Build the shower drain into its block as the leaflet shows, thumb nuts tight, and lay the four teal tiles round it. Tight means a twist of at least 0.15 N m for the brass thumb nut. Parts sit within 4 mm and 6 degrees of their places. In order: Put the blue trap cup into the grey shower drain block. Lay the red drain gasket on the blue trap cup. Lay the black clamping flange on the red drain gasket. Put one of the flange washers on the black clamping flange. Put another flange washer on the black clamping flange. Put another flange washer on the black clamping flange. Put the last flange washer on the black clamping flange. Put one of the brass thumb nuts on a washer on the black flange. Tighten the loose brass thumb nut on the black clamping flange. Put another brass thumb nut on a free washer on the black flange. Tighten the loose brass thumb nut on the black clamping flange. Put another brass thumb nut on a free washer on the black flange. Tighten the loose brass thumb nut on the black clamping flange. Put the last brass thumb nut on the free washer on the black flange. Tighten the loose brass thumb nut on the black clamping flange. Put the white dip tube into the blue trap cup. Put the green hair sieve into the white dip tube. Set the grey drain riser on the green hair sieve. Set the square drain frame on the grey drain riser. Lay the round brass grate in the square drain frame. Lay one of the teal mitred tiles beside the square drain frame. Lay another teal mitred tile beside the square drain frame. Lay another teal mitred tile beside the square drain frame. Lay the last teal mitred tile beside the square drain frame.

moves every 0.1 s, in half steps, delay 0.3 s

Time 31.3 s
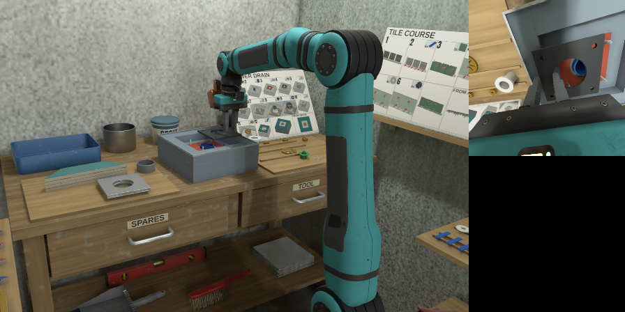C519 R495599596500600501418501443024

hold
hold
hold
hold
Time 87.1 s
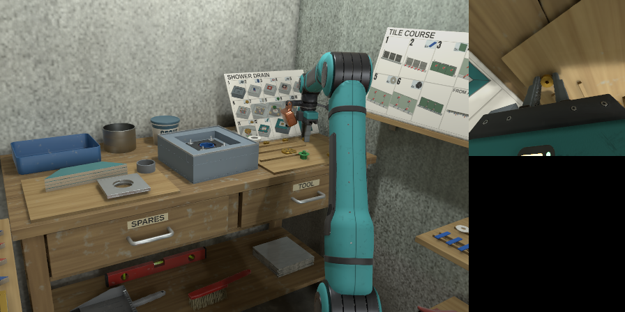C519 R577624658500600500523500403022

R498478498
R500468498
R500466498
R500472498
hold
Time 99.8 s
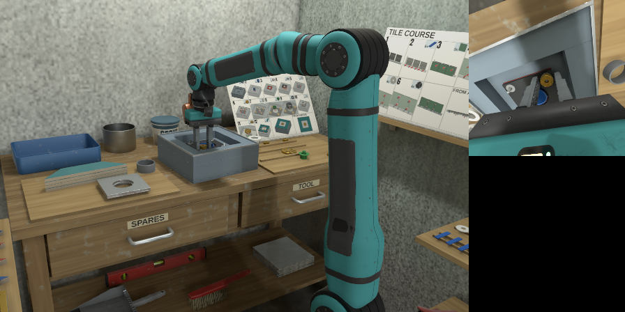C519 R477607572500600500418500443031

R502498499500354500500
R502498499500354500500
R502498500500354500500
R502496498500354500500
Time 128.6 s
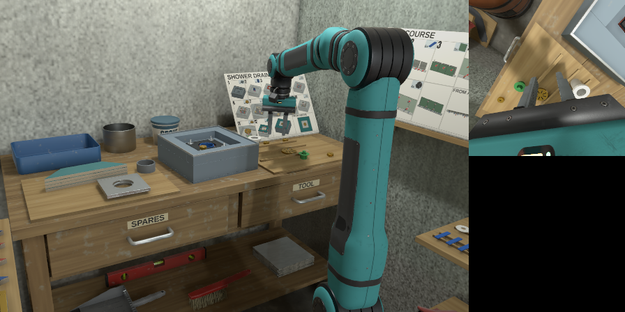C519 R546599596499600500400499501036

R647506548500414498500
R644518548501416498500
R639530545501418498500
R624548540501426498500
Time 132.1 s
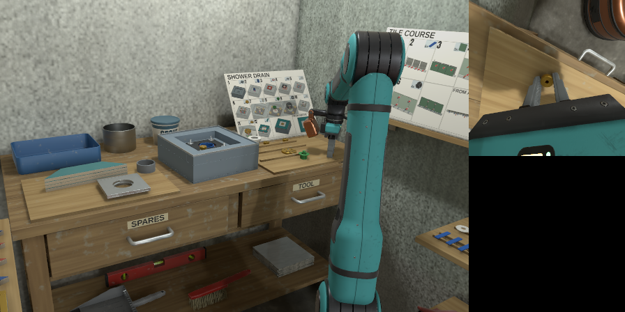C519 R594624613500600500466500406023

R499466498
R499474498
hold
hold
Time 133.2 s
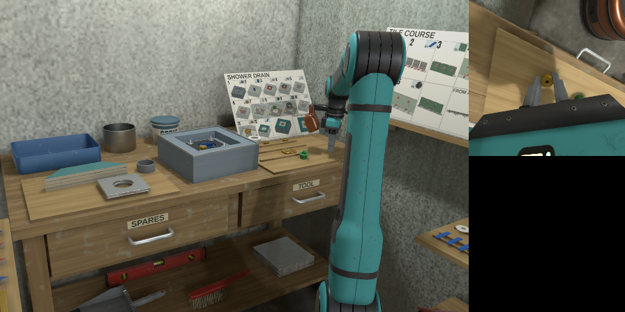C519 R594619613500600500466500406023

hold
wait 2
R497474497500498500500
R492450496500496500500
R472420493500486500500
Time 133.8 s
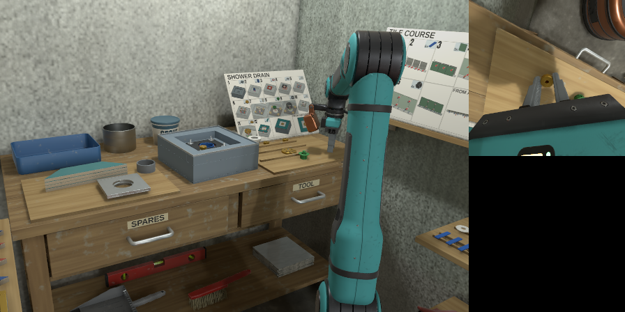C519 R593619612500600500466500406023

R447404487500474500500
R412406483500456500500
R385420477500442500500
R365442474500430500500
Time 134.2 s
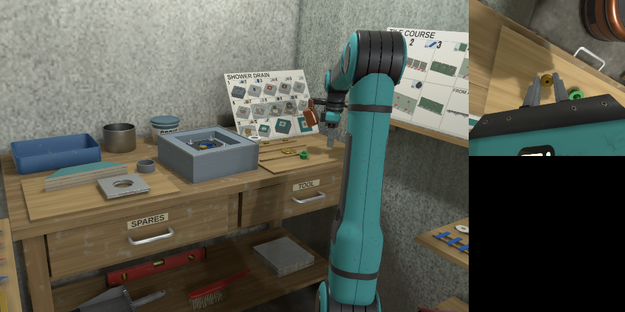C519 R590610612500600500472500404023

R354464471500424500500
R348478470500422502500
R345488470500422502500
R345494469500420502500
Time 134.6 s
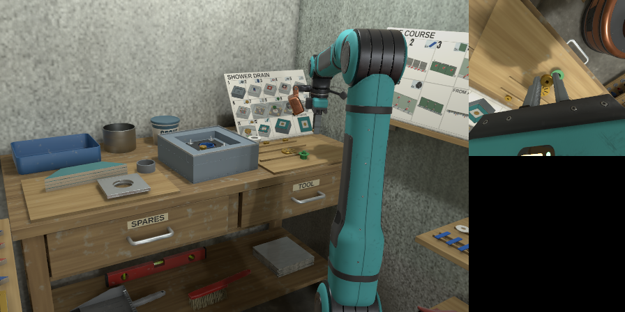C519 R571600609501600500505500400023

R342498470499420502500
R342498469499420502500
R343498468499420502500
R343498469499420502500
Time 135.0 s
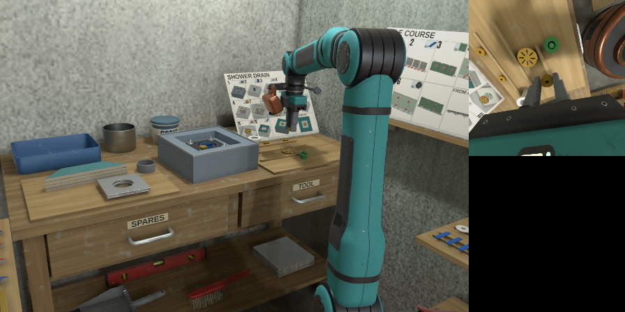C519 R548598604501600500546500411023

R344498470500420500500
R345500470500420500500
R344500470500420500500
R344500470498420501500
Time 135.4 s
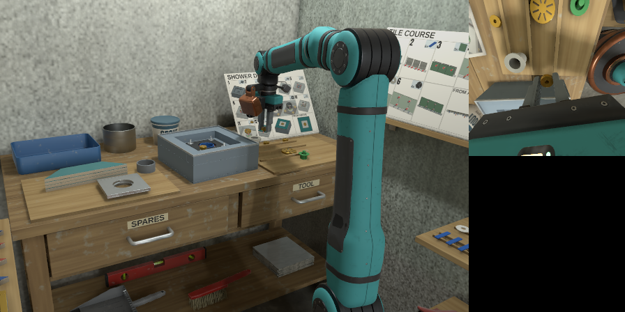C519 R524598600500600500579500438023

R343498470499420503500
R342500470499420503500
R344500470500420502500
R351502472500424502500
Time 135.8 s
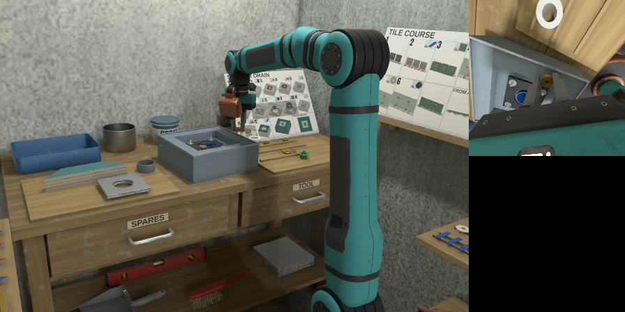C519 R503598596501600500596499471023

R361504474500428500500
R385506477500440500500
R414508483500454500500
R447504488499472502500
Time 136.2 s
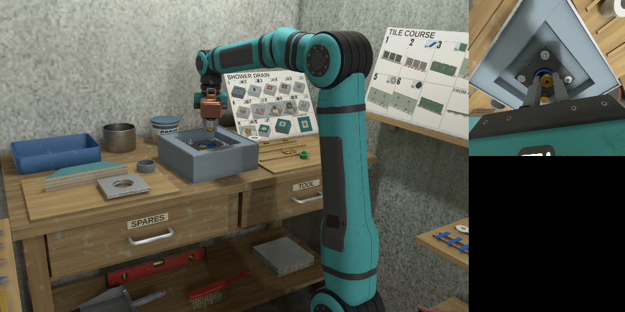C519 R479599592500600500599500513023

hold
R491500496
hold
hold
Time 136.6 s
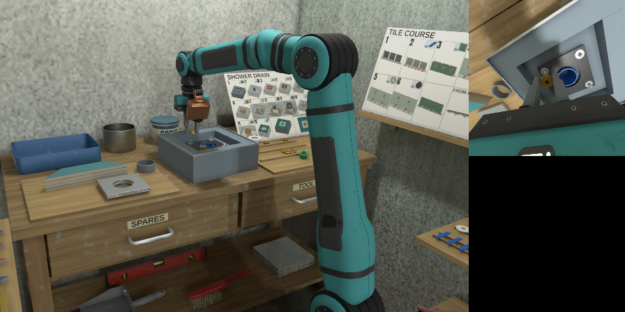C519 R466600589500600500593500537023

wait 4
R504496501
hold
hold
R503498499
hold
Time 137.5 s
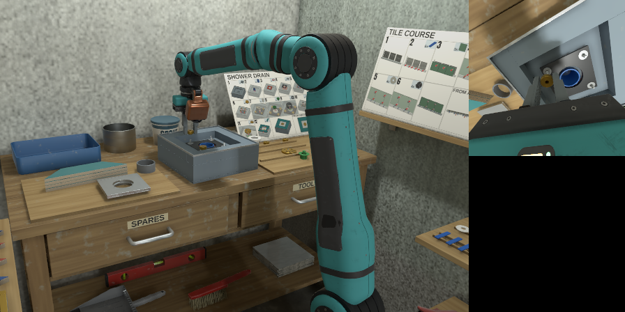C519 R465600589500600500593500537023

hold
R501510498
R501520498
R501526498
R501524498
R503518499
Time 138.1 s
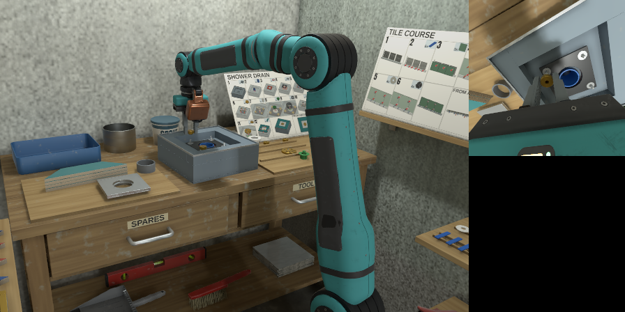C519 R465600590500600500593500537023

R503514499
R503514499
R501514498
R501512498
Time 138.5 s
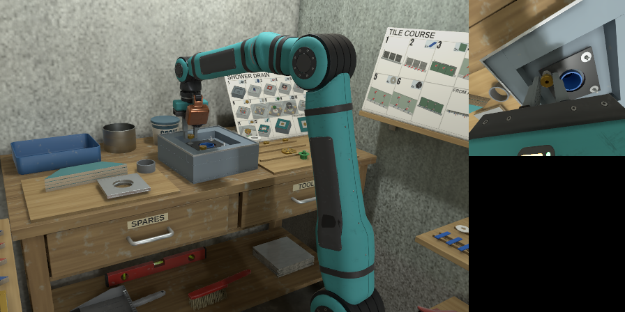C519 R465605590500600500593500537023

hold
hold
hold
R501500498500546500500
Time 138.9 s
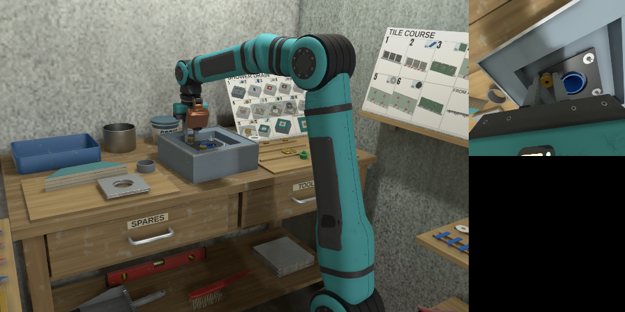C519 R465607590500600500593500537023

R501500498500590500500
R501500498500630500500
R500500498500644500500
R502500498500650500500
R502500498500652500500
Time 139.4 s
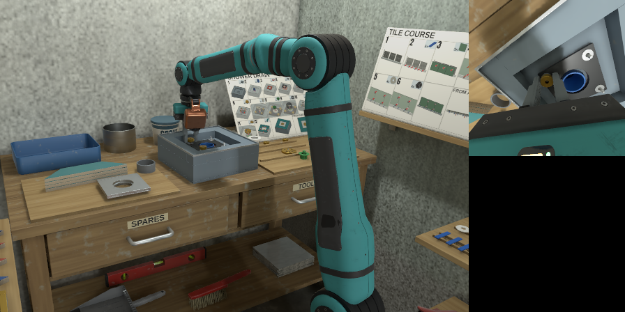C519 R465607590500600500598500521023

R502500499501654502500
R502500499501654502500
R501500499500654500500
R501498498500654500500
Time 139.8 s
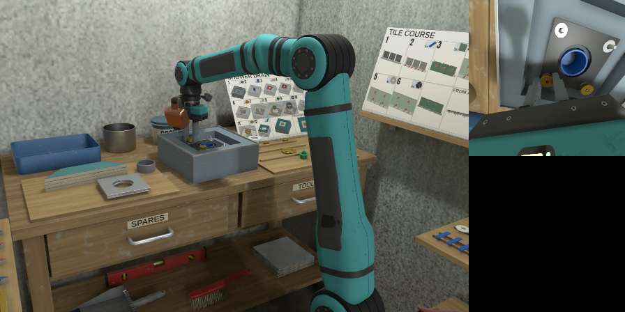C519 R465607590500600500579500438023

R500498500500654500500
R500498500502654500500
R500498500502654500500
R500498500500652500500
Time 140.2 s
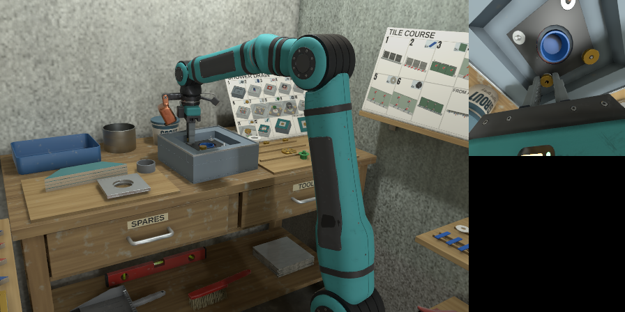C519 R465607590500600500509500400023

R500498500500652500500
R500498500501652502500
R500498500501654501500
R500498500502654501500
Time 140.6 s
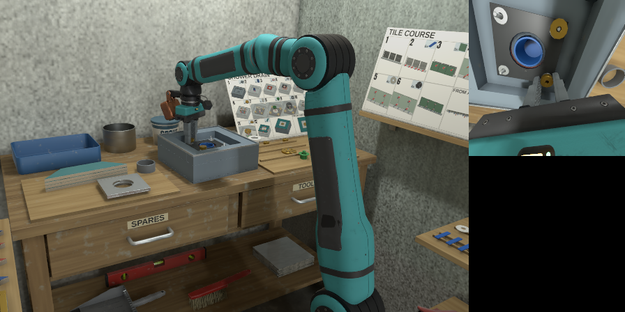C519 R465607589500600500433500426023

R502498501500654500500
R502498500500652500500
R502498500500652500500
R502498499502652499500
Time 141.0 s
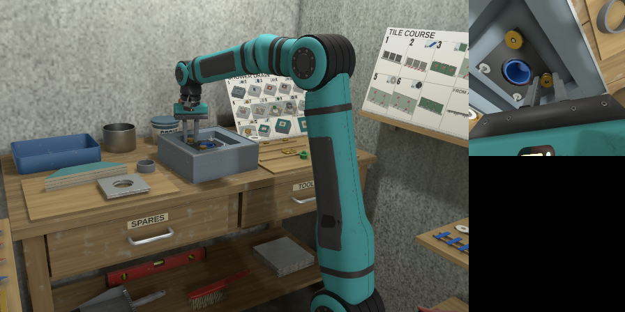C519 R465607589500600500401500488023

R502498499500652500500
R503498500500652500500
R503498500500652500500
R503498499500652500500
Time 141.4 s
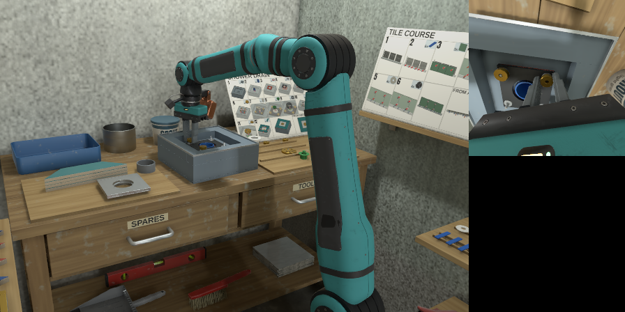C519 R465607589500600500430500571023

R502498501500652500500
R502498500500646500500
R502498500500608500500
R502498499500564500500
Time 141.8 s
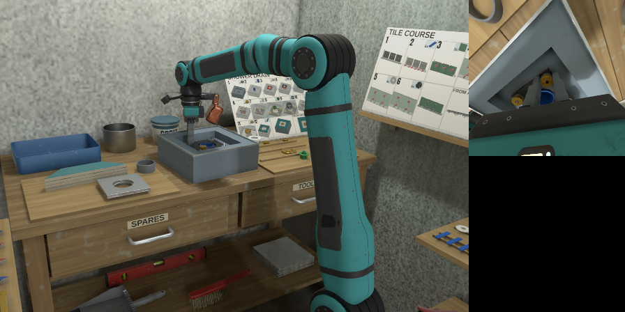C519 R465607590500600500504500600023

hold
hold
hold
hold
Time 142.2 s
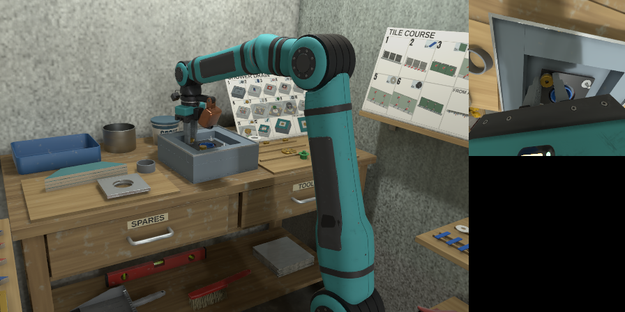C519 R465607590500600500555500584023

R502498499500500500515
R502498499500500500507
hold
hold
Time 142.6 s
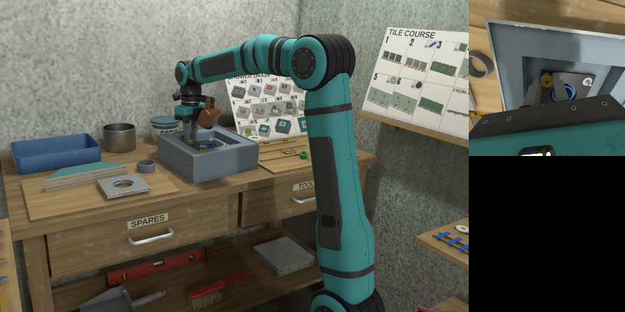C519 R465607590500600500558500582023

R502498499500492500500
R502498499500456500500
R502498499500414500500
R502496499500380500500
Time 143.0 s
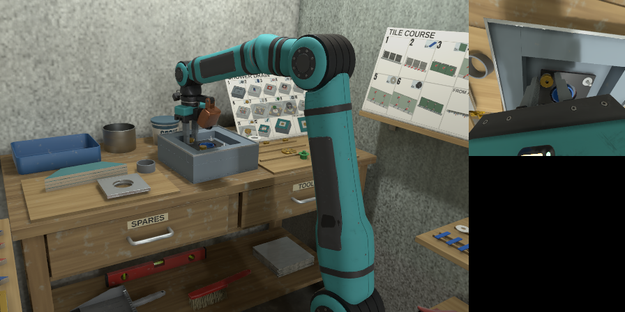C519 R465607590500600500558500582030

R502496499500362500500
R502496499500356500500
R502498498500354500500
R500498498500354500500
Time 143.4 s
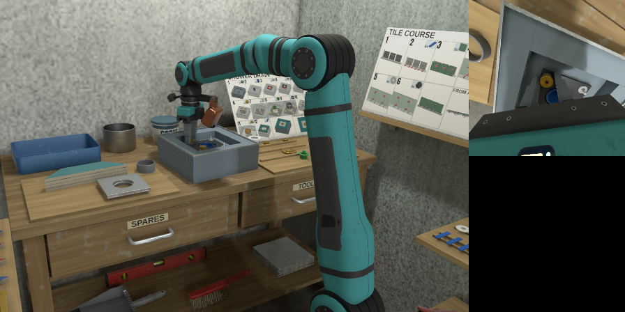C519 R465607590500600500518500598030

R501498498502354501500
R501496498502354501500
R501496498502354501500
R502496499500354500500
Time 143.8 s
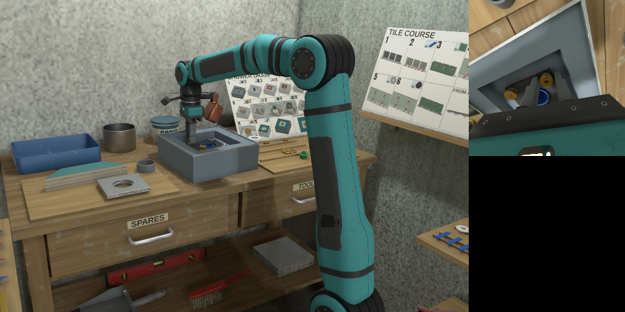C519 R465607590500600500444500583030

R502498499500354500500
R502498499500352500500
R502498498500352500500
R502496498500354500500
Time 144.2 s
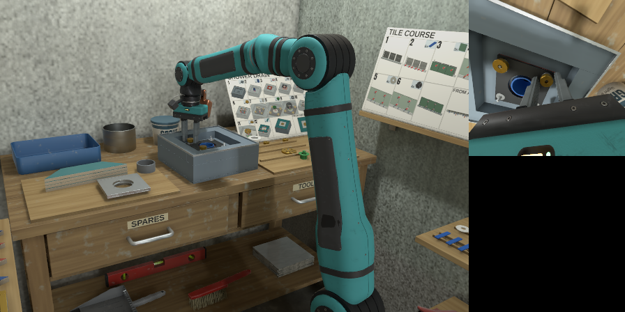C519 R465607590500600500402500519030

R503496499500354500500
R503496499500354500500
R501498498500354500500
R502498499500354500500
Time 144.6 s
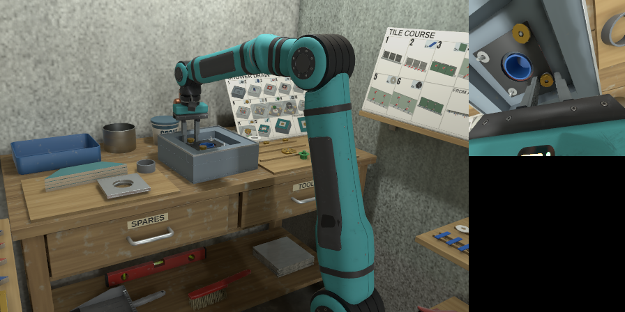C519 R465607590500600500417500444030

R502498499500354500500
R502498499500354500500
R502496500500354500500
R500496500498354500500
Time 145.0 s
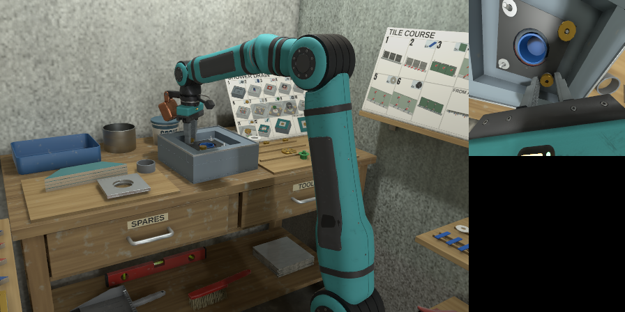C519 R465607590500600500481500402030

R501496498498352499500
R501498498498352499500
R501498498500354500500
R502498499500354500500
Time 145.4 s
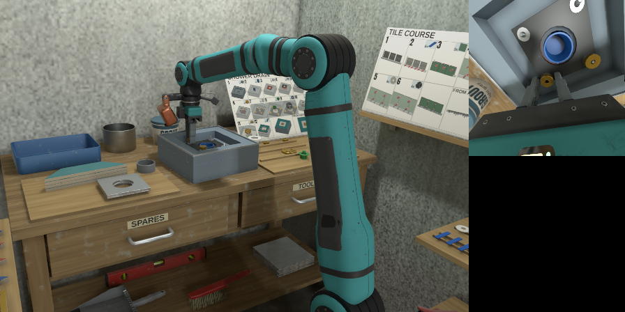C519 R465607590500600501548500412030

R502498499500362500500
R502498499500396500500
hold
hold
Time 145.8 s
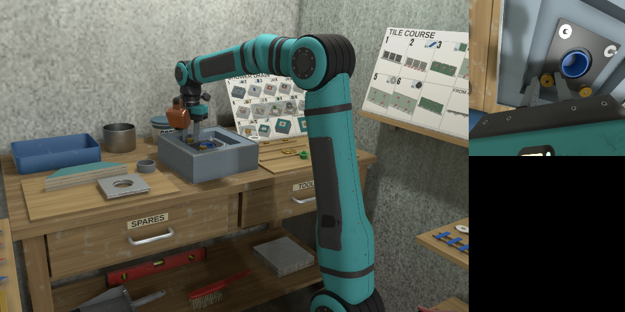C519 R465607590500600500598500481030

R500496498500492500482
hold
hold
hold
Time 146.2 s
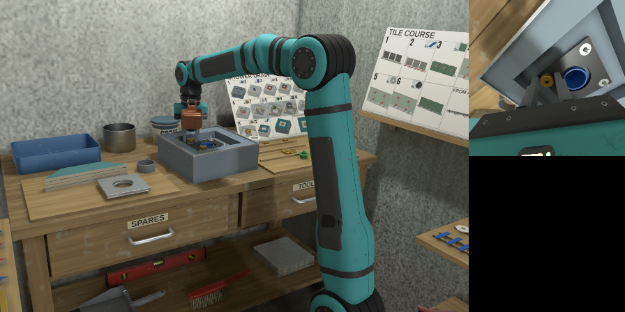C519 R465607590500600500599500516030

R502496498500508500500
R502496498500544500500
R502496498500586500500
R502498498500620500500
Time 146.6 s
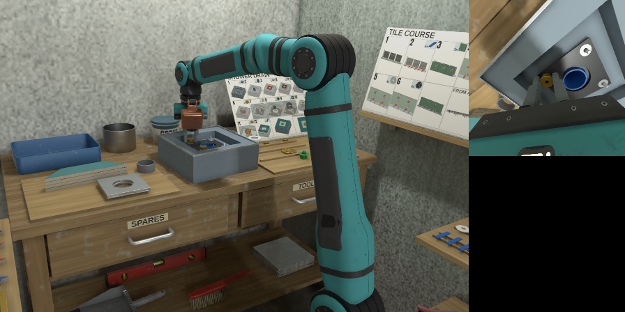C519 R465607590500600500599500516023

R502498498500638500500
R502498498500644500500
R502498499500646500500
R502498499500646500500
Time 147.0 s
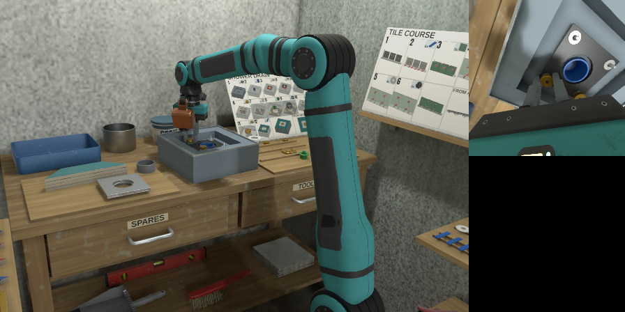C519 R465607590500600500594500465023

R501498499500646500500
R500498500500646500500
R500498500500646500500
R500498500500646500500
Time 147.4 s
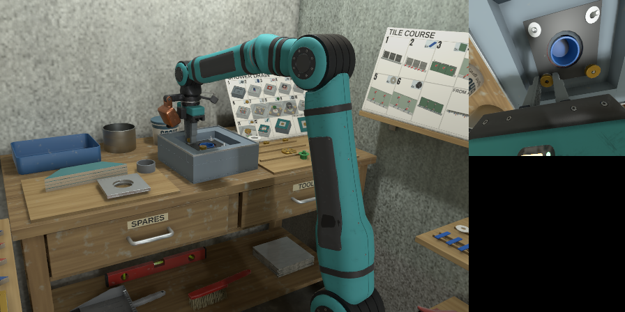C519 R465607590500600500542500409023

R500498500502648500500
R500498500502648502500
R500498500501648502500
R500498500501646502500
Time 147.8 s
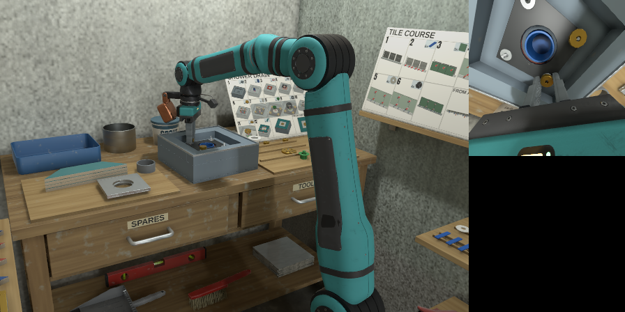C519 R465607589500600500475500403023

R500498500501646501500
R500498500502646501500
R500498500502646501500
R500498500500646500500
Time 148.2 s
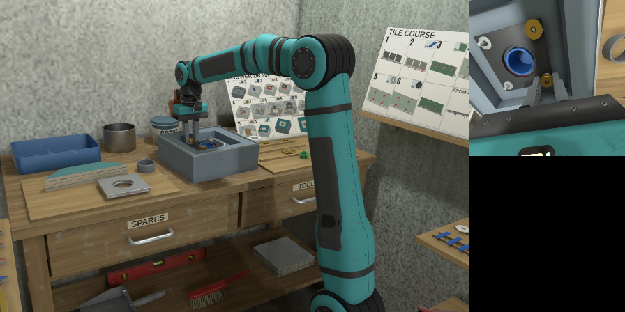C519 R465607589500600500413500450023

R502498500500646500500
R502498500500646500500
R502498499502646499500
R503498501500648500500
